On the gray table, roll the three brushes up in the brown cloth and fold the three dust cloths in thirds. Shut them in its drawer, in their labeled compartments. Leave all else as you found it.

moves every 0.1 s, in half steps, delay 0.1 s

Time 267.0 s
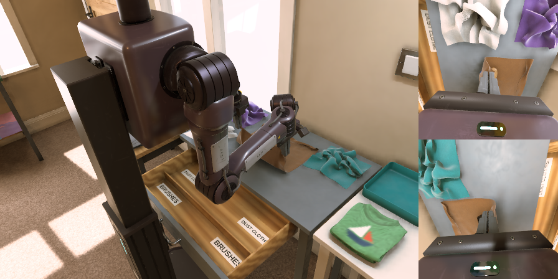C537 R553681459511599509421514440002e490642390 L515681509512599508579486560002e425643474

R511486508502500497500 L511484508
R510486507502500497500 L511486508502500497500
R510486507 L510486507
R510486507502500497500 L510486507502500497500
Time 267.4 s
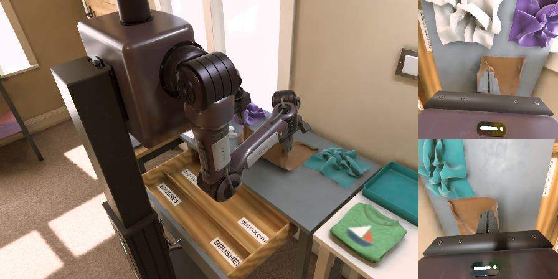C537 R556678461513599510421517440002e492642392 L518678511513599510579483559002e428643476

R505490504 L505490504
L500496500
hold
hold
hold
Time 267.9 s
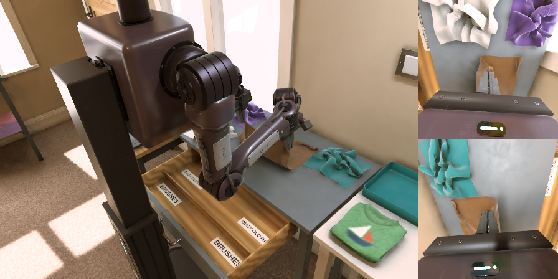C537 R557677462514598511422518440002e493642392 L519677511514598511578482559002e429642476

hold
R489502492 L487502490
R479506484501500498500 L476504482501500498500
R476506482502500497500 L470506480502500497500
R475506481 L470506480
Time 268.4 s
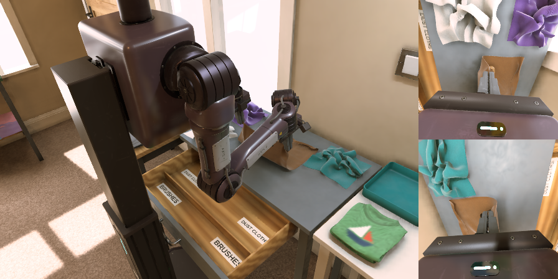C537 R555678460515598511422519441002e490643388 L516678509515598511578481559002e423643475

R475506483503500500500 L473506479501500498500
R477508485503500500500 L475508481501500498500
R478512483501500498500 L476514482
R476518482 L475518481
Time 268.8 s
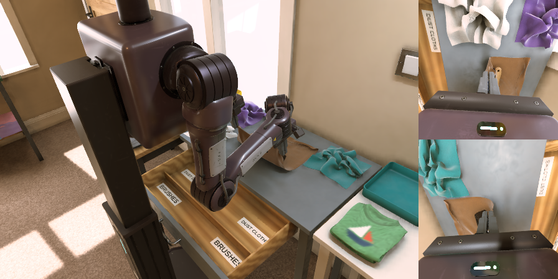C537 R550679457516598513422520441002e488643383 L511679505516598512578480559002e417642474

R475520481 L475520481
R473520479 L475520481
R476520479 L475520481
R476520482 L476520482
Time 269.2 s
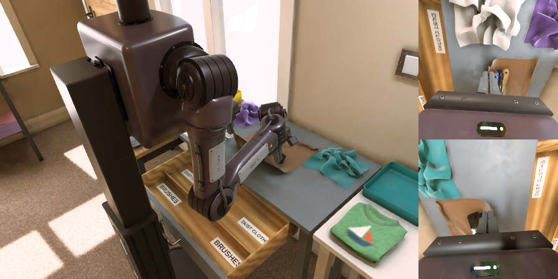C537 R545684453516598513422521441002e486642375 L506684501516598512578480559002e410641475

R478522483 L478522483
R481524485499500502500 L481524485499500502500
R483526487498500503500 L483524487
R483524487498500503500 L483524487499500502500
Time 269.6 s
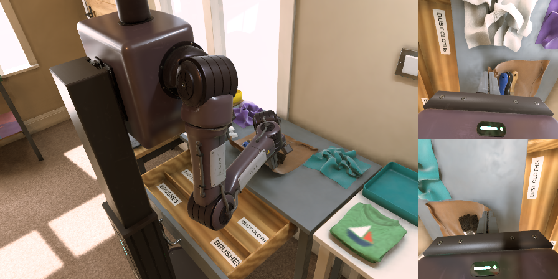C537 R540689449516598512422520441002e487641367 L501689498516598512578480559002e404640477

R483524487 L483524487498502503500
R483524487499500502500 L483526487
R486528489496500505500 L484528488498500503500
R486532492495500506500 L486532492495500506500
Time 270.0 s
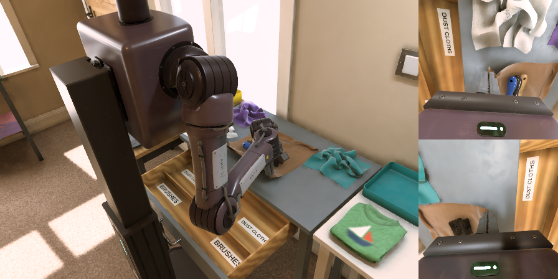C537 R537694447514598511422518441002e488639363 L498694495514598510579483559002e401639478

R488534493495500506500 L490534493494500508500
R490532493495500506500 L490530493495500506500
R495518494 L494518495498500503500
hold
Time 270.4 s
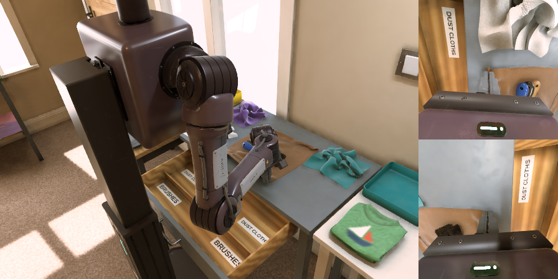C537 R534702445508599507421511440002e488640364 L495702493508599506580489560002e402639476

R497500498500500500500
hold
hold
R503486502 L502488501
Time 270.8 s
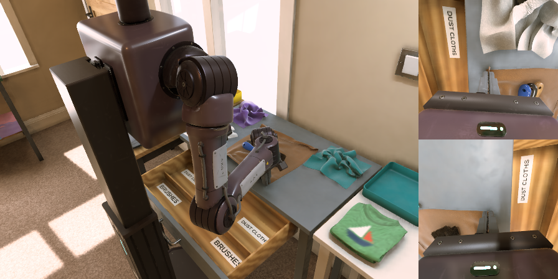C537 R534703445508599507421510440002e488640364 L495702493508599506580490560002e402639476

R506476505501500498500 L506478505501500498500
R505472504 L509474504502498497500
R505472504502500497500 L508474506
R505472504 L508474506502500497500
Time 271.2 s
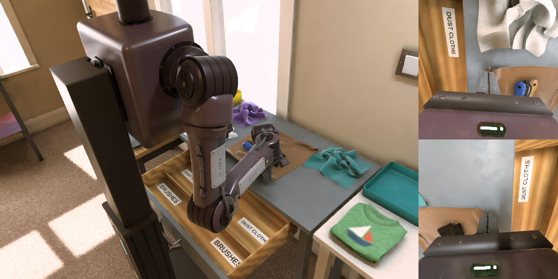C537 R535698446509599507421512440002e486640366 L497698494510599507579488560002e403640475

R506472505502500497500 L509474504
R511474508502500497500 L511474508502500497500
R514474511501500496500 L514472511502500497500
R516474512502500497500 L516474512502500497500
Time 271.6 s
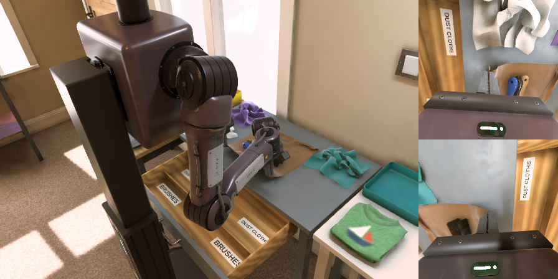C537 R537693447511599509421514440002e485641368 L499693496511599509579486560002e404640474

R516474512504500495500 L516474512505500496500
R516474512504500495500 L516474512504500495500
R516472512504500495500 L516474512502500497500
R516472512 L516474512502500497500
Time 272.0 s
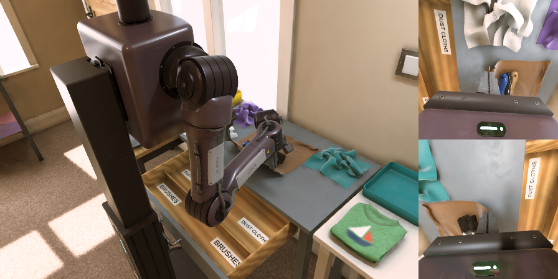C537 R541687450514598511422518441002e485641373 L503687499514598511578482560002e408641475

R516474512502502497500 L516474512504500495500
R521476516504500495500 L519474515504500495500
R524476518504500495500 L524476518504500495500
R525476519502500497500 L525476519
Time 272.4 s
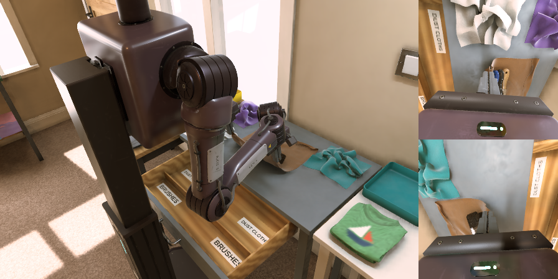C537 R546681454517598513422522441002e486642378 L507681502517598513578478559002e412642476

R525476519502500497500 L525476519502500497500
R525476519504500495500 L525476519504500495500
R527476518504500495500 L525476519504500495500
R524476518504500495500 L524476518504500495500
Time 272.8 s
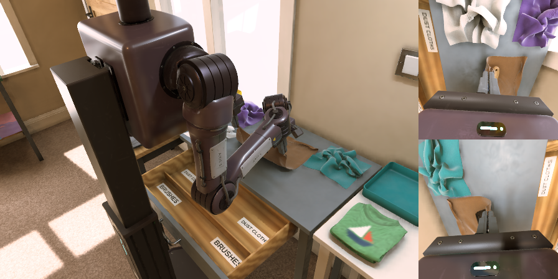C537 R552676458519597515423525442002e490643383 L513677507520597515577475558002e418642477

R522476517504500495500 L522476517504500495500
R522476517504500495500 L521476516502500497500
R522476517 L522476517502500497500
R522476517502500497500 L522476517504500495500
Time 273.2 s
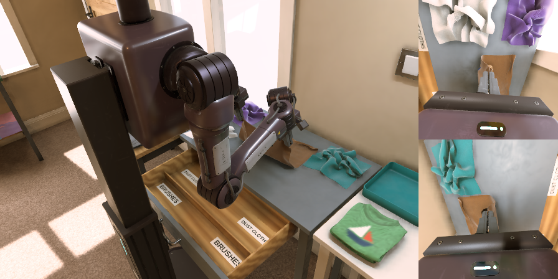C537 R557671462522596517423528442002e493643388 L519672511522596517576472558002e424643479

R521478516504500495500 L521476516504500495500
R511484508 L513484510
hold
hold
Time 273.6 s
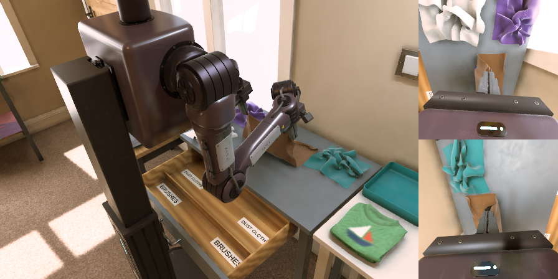C537 R561668465524595519424531443002e495642390 L523668514524595519576469557002e427642480

hold
hold
R500500500 L498500499
hold
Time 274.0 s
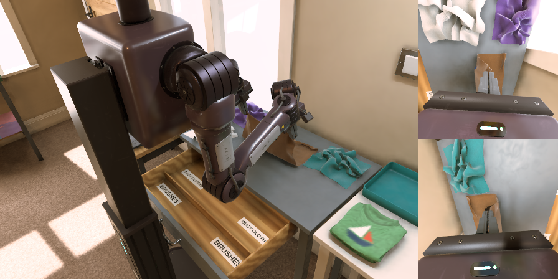C537 R561668465524595519424531443002e495642390 L523668514525595519576469557002e427642480

hold
hold
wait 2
R486504489 L486504489
R475508481498500499500 L473508479
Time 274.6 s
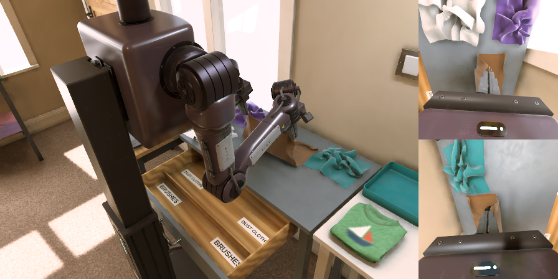C537 R561668465524595519424531443002e495642390 L523668514524595519576469557002e427642480

R468510476 L467510475
R470510477 L467510475
R471512478 L468510476
R473514477 L470512477
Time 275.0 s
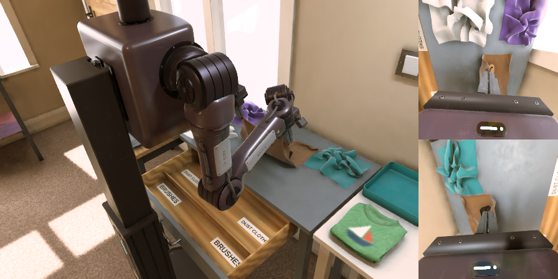C537 R555670461525595518424531443002e492643383 L516670509525595519576469557002e419642479

R471520478499500502500 L470518477499500502500
R471524478 L468524476
R471526478499500502500 L468528476499500502500
R470528477498500503500 L468528476498500503500
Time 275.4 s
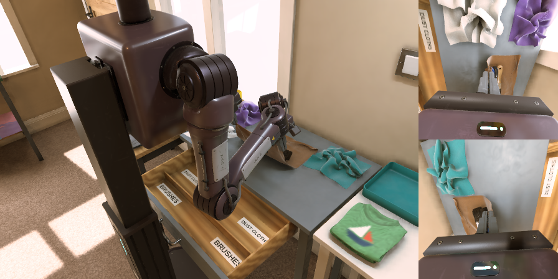C537 R549674456524595518424530442002e490642375 L510674504524595518576470558002e410641479

R471528478 L467528477498500503500
R471528478499500502500 L470528477
R475530481498500503500 L473530479498500503500
R479532484498500506500 L478532483496500505500
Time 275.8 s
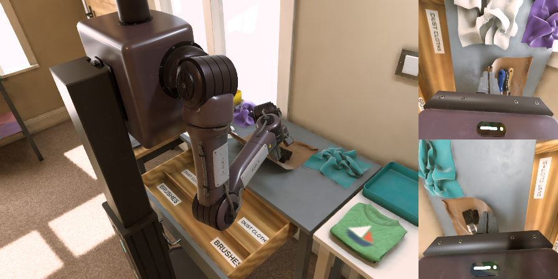C537 R542682451522596516423527442002e490640365 L502682499522596517577472558002e401639482

R481536485496500505500 L479536484496500505500
R479536484496500505500 L479534484496500505500
R479534484496500505500 L479534484496500505500
R479534484496500505500 L479536484496500505500
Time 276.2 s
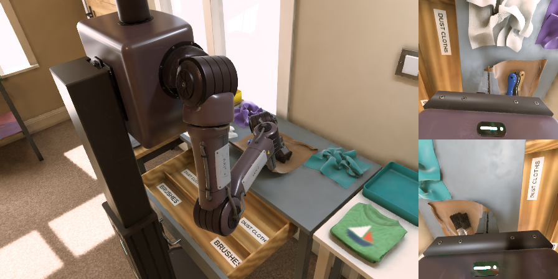C537 R538690448518597513422523441002e491639361 L498689495518597514578477559002e398638482

R483534487496500505500 L483536487495500506500
R486538489495500506500 L486538489495500506500
R486540489494500508500 L487538490495500506500
R487534490494500508500 L489534492495500506500
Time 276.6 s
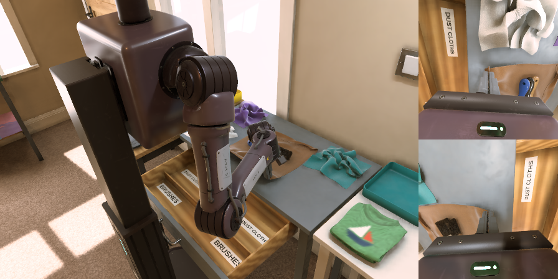C537 R535697445515598510422518441002e492638360 L495697493514598511578482559002e398638482

R487520490 L492522494494500505500
R487508490498500503500
R487502490 L497500498499500502500
R487502490498500503500 L497500498500500503500
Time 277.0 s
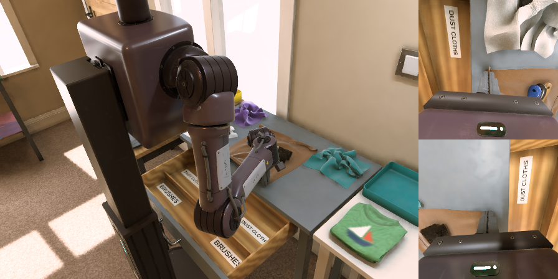C537 R533702443511599507421513440002e490639360 L494702492511599507579487560002e399638478

R487502490 L498502499498500503500
R489500492499500502500 L498502499498500503500
R492500494499500502500
hold
